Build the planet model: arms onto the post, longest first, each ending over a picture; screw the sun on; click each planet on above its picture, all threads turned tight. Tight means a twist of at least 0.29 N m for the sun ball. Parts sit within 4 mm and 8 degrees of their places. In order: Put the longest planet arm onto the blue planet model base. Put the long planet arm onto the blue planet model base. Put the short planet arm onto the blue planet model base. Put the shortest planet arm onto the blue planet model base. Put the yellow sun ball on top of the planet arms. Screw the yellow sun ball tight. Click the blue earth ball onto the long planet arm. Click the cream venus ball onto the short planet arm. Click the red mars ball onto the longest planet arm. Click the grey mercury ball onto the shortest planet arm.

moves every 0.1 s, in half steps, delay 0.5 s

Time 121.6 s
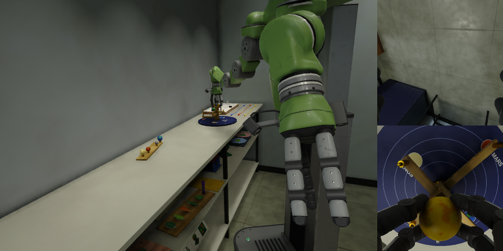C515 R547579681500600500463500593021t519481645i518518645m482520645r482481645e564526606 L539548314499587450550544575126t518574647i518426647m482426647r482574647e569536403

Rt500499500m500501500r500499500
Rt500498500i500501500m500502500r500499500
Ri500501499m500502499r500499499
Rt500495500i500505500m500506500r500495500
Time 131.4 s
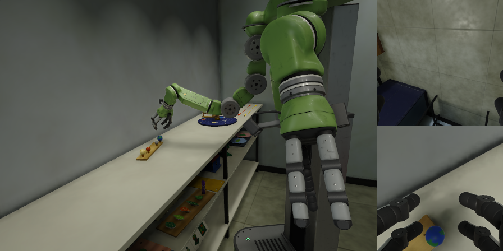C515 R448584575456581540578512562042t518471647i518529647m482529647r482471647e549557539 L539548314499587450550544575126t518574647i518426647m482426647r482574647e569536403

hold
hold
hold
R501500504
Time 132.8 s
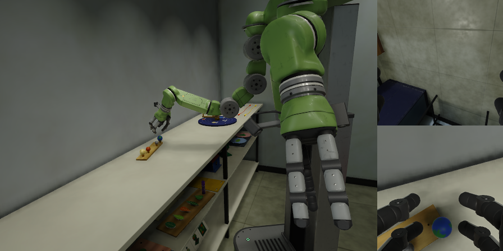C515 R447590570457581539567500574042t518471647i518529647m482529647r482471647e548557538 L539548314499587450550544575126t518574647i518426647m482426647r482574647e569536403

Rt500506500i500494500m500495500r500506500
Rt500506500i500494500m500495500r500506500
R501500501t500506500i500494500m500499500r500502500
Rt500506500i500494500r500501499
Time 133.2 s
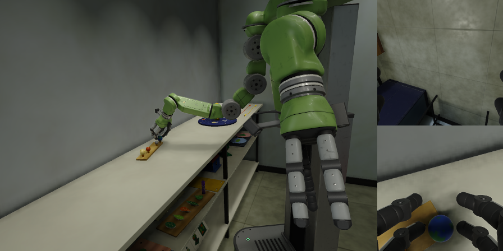C515 R446597570456581539567500574033t518475647i518524647m482525647r482476647e550559538 L539548314499587450550544575126t518574647i518426647m482426647r482574647e569536403

Rt500505500i500494500
Rt500506500i500494500
Rt500505500i500494500
Rt500505500i500494500
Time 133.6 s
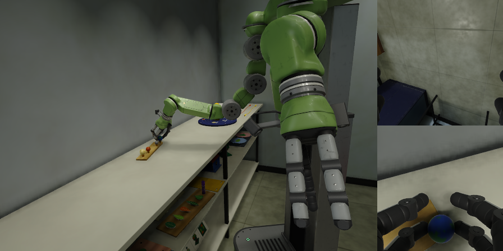C515 R446598570456581539567500574019t518482647i518518647m482523647r482479648e550559538 L539548314499587450550544575126t518574647i518426647m482426647r482574647e569536403

Rt500506500i500494500
Rt500505500i500495500
Rt500502498i500495497m500494498r500506498
Rt500505496i500490494m500488496r500512496
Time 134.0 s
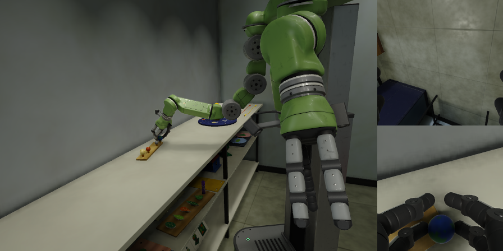C515 R446598570456581539567500574006t518489647i518511647m482523647r482479647e550559538 L539548314499587450550544575126t518574647i518426647m482426647r482574647e569536403

Rt500501498i500496497m500494498r500506498
hold
hold
hold
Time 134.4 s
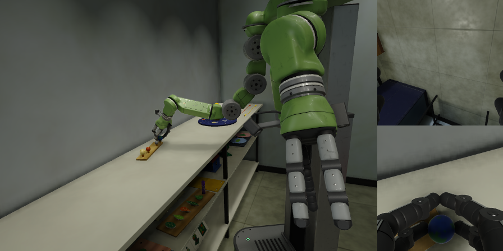C515 R446598570456581539567500574000t518493647i518507647m482523647r482479647e550559538 L539548314499587450550544575126t518574647i518426647m482426647r482574647e569536403

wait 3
R503484503
R505468509
R511448522500504500500
R520436538500506500500
R531432558500510500500
R539440577500514500500
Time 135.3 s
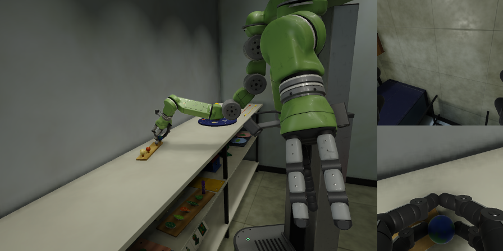C515 R446597570456581539567500574000t518493646i518506646m482522646r482480646e550559538 L539548314499587450550544575126t518574647i518426647m482426647r482574647e569536403

R545456593499516499500
R549470601499516499500
R552482604500518500500
R555488604500518500500
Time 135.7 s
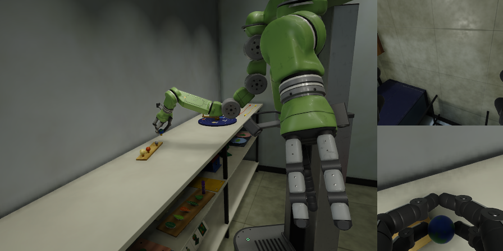C515 R450585577457581541570501572000t518493646i518506646m482522646r482480646e550557540 L539548314499587450550544575126t518574647i518426647m482426647r482574647e569536403

R558488604500518500500
R561488601501520499500
R565488597501520499500
R570488593501518499500
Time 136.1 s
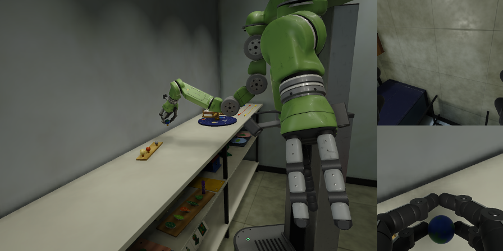C515 R459579594462581544576501565000t518493646i518506646m482522646r482480646e551556544 L539548314499587450550544575126t518574647i518426647m482426647r482574647e569536403

R574488592501518499500
R575488591501520499500
R575488591501520499500
R575488591501520499500
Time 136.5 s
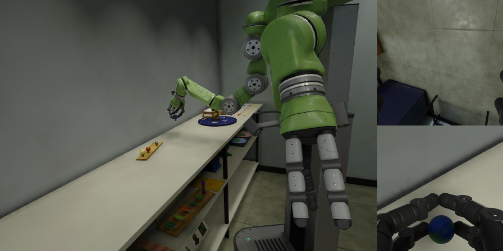C515 R472576618469581549585501553000t518493646i518506646m482522646r482480646e553555551 L539548314499587450550544575126t518574647i518426647m482426647r482574647e569536403

R577488590501520499500
R577488590501518499500
R575488588501518499500
R575488588501518499500
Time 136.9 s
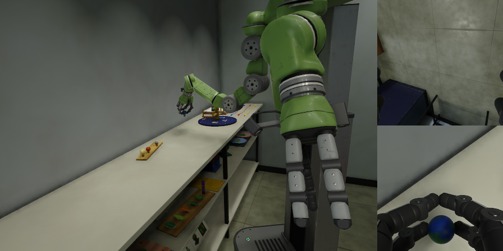C515 R488574637476581553591500541000t518493646i518506646m482522646r482480646e556554557 L539548314499587450550544575126t518574647i518426647m482426647r482574647e569536403

R577488590501520499500
R577488590501520499500
R578488588500518500500
R575486588500518500500
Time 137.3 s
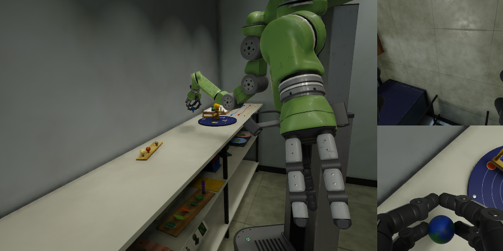C515 R503572655484581556596499529000t518493646i518506646m482522646r482480646e557552564 L539548314499587450550544575126t518574647i518426647m482426647r482574647e569536403

R577488590500518500500
R575492588500518500500
R577498587501518501500
R575502588503518500500
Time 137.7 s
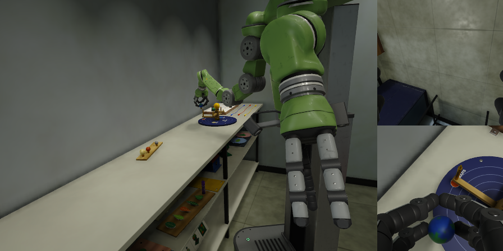C515 R519570674492581558599499516000t518493646i518506646m482522646r482480646e559547575 L539548314499587450550544575126t518574647i518426647m482426647r482574647e569536403

R575508588503518500500
R573510585501516501500
R565512573501514501500
R553510560503512503500
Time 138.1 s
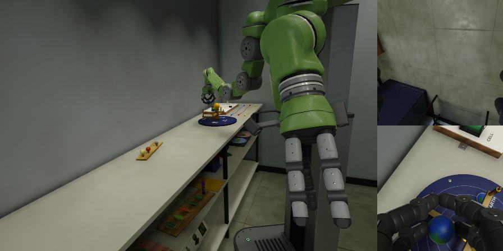C515 R535568692499582558600499503000t518493646i518506646m482522646r482480646e561541587 L539548314499587450550544575126t518574647i518426647m482426647r482574647e569536403

R532504533
R512500511503504500500
hold
hold
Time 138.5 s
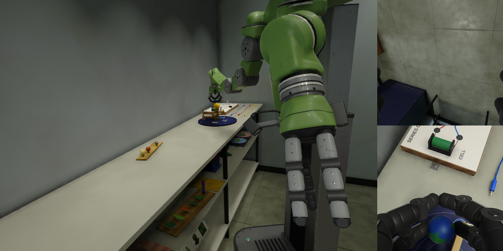C515 R550571709505582558600499491000t518493646i518506646m482522646r482480646e565532599 L539548314499587450550544575126t518574647i518426647m482426647r482574647e569536403

hold
hold
hold
R500496497
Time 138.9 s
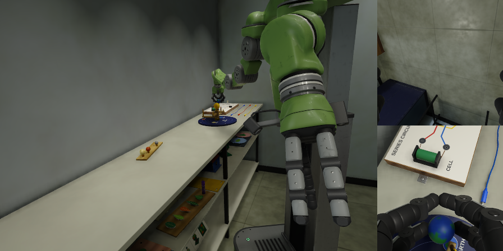C515 R554572714507581558599500487000t518493646i518506646m482522646r482480646e566529602 L539548314499587450550544575126t518574647i518426647m482426647r482574647e569536403

hold
hold
hold
hold
R514502474
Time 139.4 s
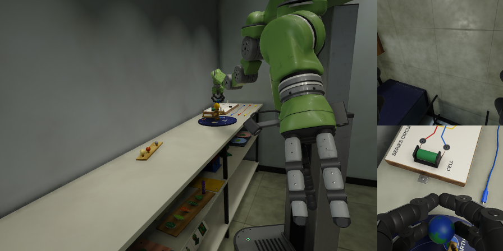C515 R554572714507581558599500488000t518493646i518506646m482522646r482480646e566529602 L539548314499587450550544575126t518574647i518426647m482426647r482574647e569536403

R525504453
R524512452
R516510470
R509510484
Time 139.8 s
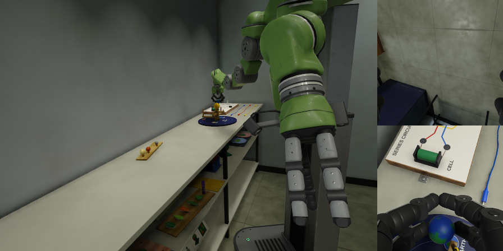C515 R554571714507581559599500488000t518493646i518506646m482522646r482480646e566529602 L539548314499587450550544575126t518574647i518426647m482426647r482574647e569536403

hold
hold
hold
hold
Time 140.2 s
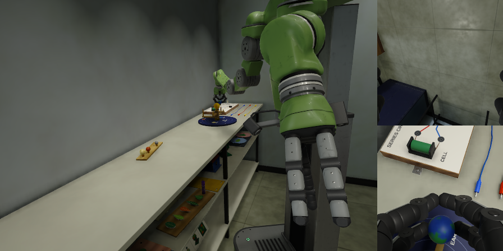C515 R557573706507581559599500488000t518493646i518506646m482522646r482480646e568536596 L539548314499587450550544575126t518574647i518426647m482426647r482574647e569536403

R501500499
R501504499
R501508499
R501508499
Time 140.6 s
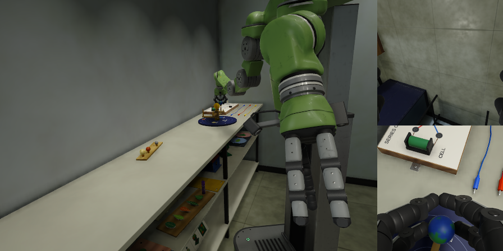C515 R558574705507581559599500488000t518493646i518506646m482522646r482480646e569538594 L539548314499587450550544575126t518574647i518426647m482426647r482574647e569536403

R501508499
R501506499
hold
hold
hold
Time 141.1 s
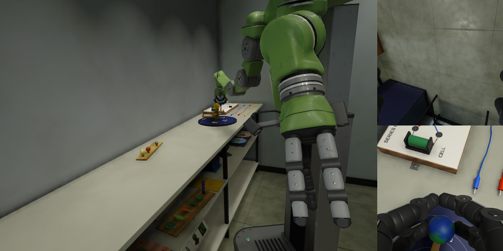C515 R558575705507581559599500488000t518493646i518506646m482522646r482480646e569538594 L539548314499587450550544575126t518574647i518426647m482426647r482574647e569536403

hold
Rt500498500i500501499m500496499r500503499
Rt500489501i500511501m500500499r500499500
Rt500484501i500518501m500503500r500495500
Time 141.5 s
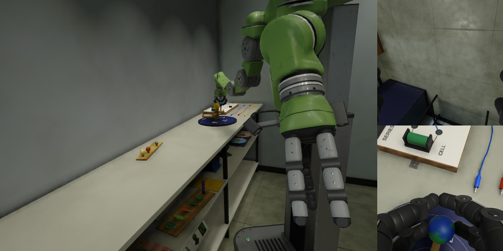C515 R558577705507581558599500488000t518493646i518506646m482522646r482480646e569538594 L539548314499587450550544575126t518574647i518426647m482426647r482574647e569536403

Rt500485500i500518501m500503500r500495500
Rt500491500m500503501r500496500
hold
Ri500502500
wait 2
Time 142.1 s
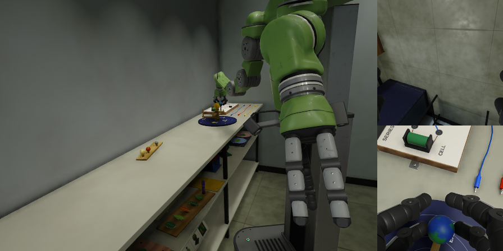C515 R558577705507581559599500488025t518478647i518520647m482524646r482476646e569538594 L539548314499587450550544575126t518574647i518426647m482426647r482574647e569536403

R500494484489498502500
R499490472479498503500t500503500i500497500m500496500r500503500
R499488472473500503500t500505500i500495500m500494500r500505500
R500492479473502503500t500505500
R501492489483500502500t500505500i500495500m500494500r500505500
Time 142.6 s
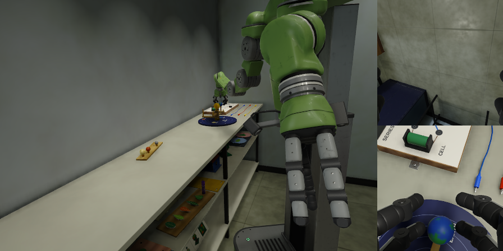C515 R558577705507581559599500488034t518475647i518525647m482525647r482474647e569538594 L539548314499587450550544575126t518574647i518426647m482426647r482574647e569536403

Rt500505500i500495500m500494500r500505500
Rt500505500i500495500m500494500r500505500
Rt500505500i500495500m500494500r500505500
R503498497t500505500i500495500m500494500r500505500
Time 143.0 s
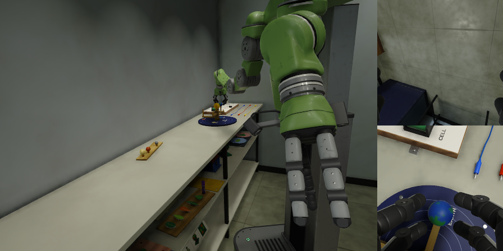C515 R557575701506588547599500488028t518478647i518522647m482522647r482477647e568535596 L539548314499587450550544575126t518574647i518426647m482426647r482574647e569536403

Rt500505500i500495500m500494500r500505500
Rt500505500i500495500m500494500r500505500
Rt500505500i500495500m500494499r500505500
Rt500505500i500495500m500494499r500505500
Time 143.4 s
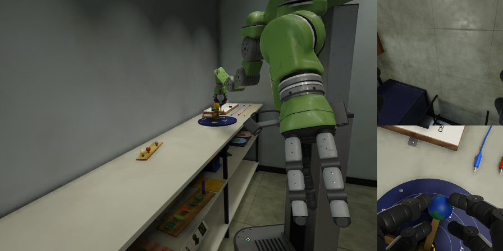C515 R557575700505591542599500488015t518485647i518516647m482515647r482483647e568532599 L539548314499587450550544575126t518574647i518426647m482426647r482574647e569536403

R501500501t500505500i500495500r500505500
R501504501i500495500m500498500r500505500
R501510501t500503498i500496498m500496498r500504498
R503514500t500507497i500490496m500489496r500510496
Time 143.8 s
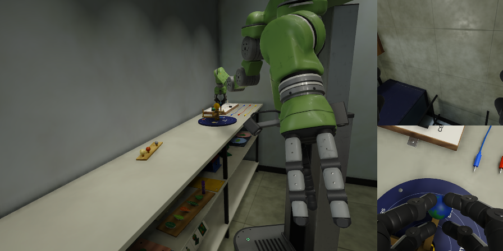C515 R557575700505591542599500488003t518491647i518511647m482508647r482489647e568532599 L539548314499587450550544575126t518574647i518426647m482426647r482574647e569536403

R501518499t500511495i500484493m500484493r500515493
R501522499t500512495i500483492m500483492r500517492
R501526499t500512494i500482491m500482491r500517491
hold
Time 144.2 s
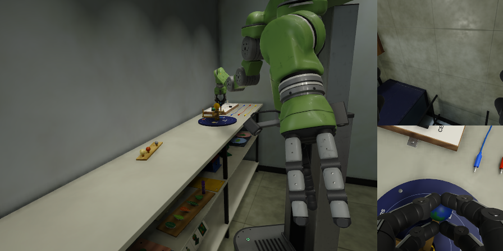C515 R557576700505591542599500488000t518494647i518508647m482506647r482492647e568532599 L539548314499587450550544575126t518574647i518426647m482426647r482574647e569536403

R500526500t499512494
Rm500483491
hold
R500524500i500483492r500517492
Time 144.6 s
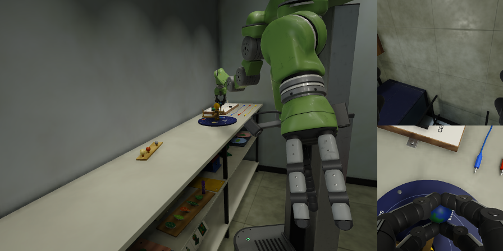C515 R558577700505590543599500488000t519495647i518507647m482504647r482493647e568532599 L540548313499587450550544575126t518574647i518426647m482426647r482574647e569536403

R500510500t499503497i500492495m500493495r500508495
R499494499t499488500i500509499m500510499r500492499
R492470491t499478500i500520500m500523500r500480500
R483446481500498500500t500478501i500523501m500523501r500479501
R465438461501494501500i500517501
R448448442503492503500i500507500
R432466427504490502500
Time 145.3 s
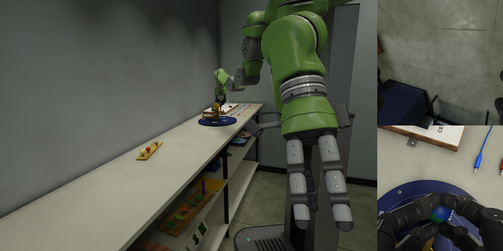C515 R558577700505590542599500488000t519494646i518507646m482505645r482492645e568532599 L539548314499587450550544575126t518574647i518426647m482426647r482574647e569536403

R426482419504490502500
R420496416504488502500
R420504416505488503500
R420510416505488503500
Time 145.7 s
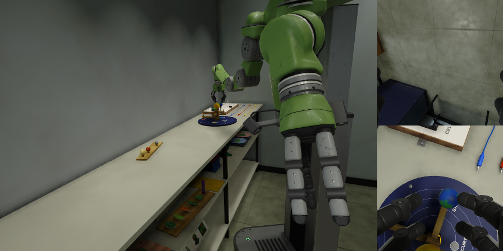C515 R552567695503590543600501491039t519472647i518528647m482527646r482473646e567532597 L539548314499587450550544575126t518574647i518426647m482426647r482574647e569536403

R419512414504488502500
R420512416504488502500
R420512416505488503500
R421512417505488503500
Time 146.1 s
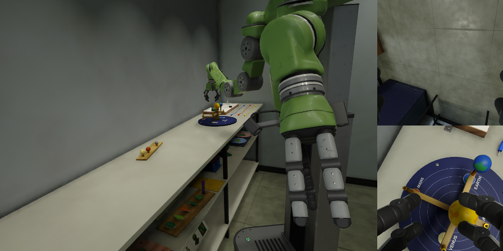C515 R534564677498588547600502500040t519472647i518528646m482528646r482471647e562541582 L539548314499587450550544575126t518574647i518426647m482426647r482574647e569536403

R421512417504488504500
R421512417504488504500
R420514416505488503500
R420514416504488502500
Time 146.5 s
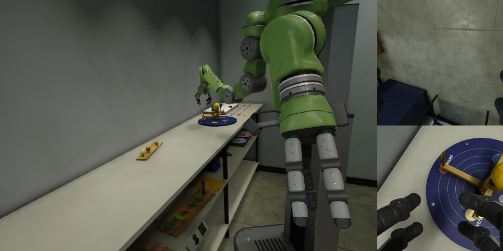C515 R519567662494586550600503507040t519472647i518528646m482528646r482471647e559545573 L539548314499587450550544575126t518574647i518426647m482426647r482574647e569536403

R421512417503488503500
R423512416504488504500
R424512415504488504500
R427512412504488504500
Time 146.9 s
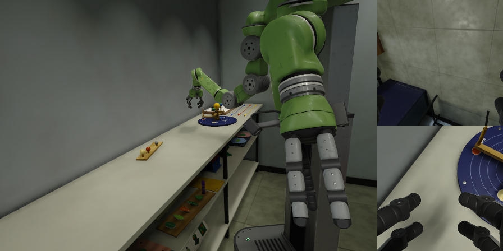C515 R500569643487584553598505517040t519472647i518528646m482528646r482471647e556551560 L539548314499587450550544575126t518574647i518426647m482426647r482574647e569536403

R432512411504488504500
R436512407504488502500
R441512403504488502500
R447512398503488503500
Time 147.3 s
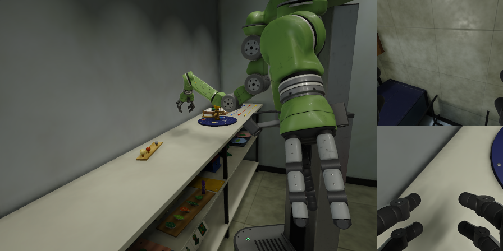C515 R483572626481582555597506525040t519472647i518528646m482528646r482471647e554553552 L539548314499587450550544575126t518574647i518426647m482426647r482574647e569536403

R454512397503488503500
R458512395503488503500
R461512393504488502500
R461512393504490502500
